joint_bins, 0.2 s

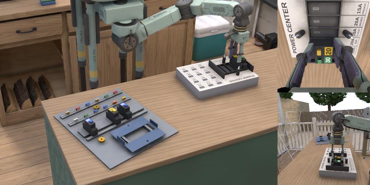R joints -94 107 77 77 76 105 103, 564 456 981, 1 1 -100, -100 0 -1, 44. Torso joints 588. Base. Camera 2031 -745 2005, -75 34 -56, 41 91 2

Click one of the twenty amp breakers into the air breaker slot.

129 128 128 127 128 128 128 74 128 128 128 128
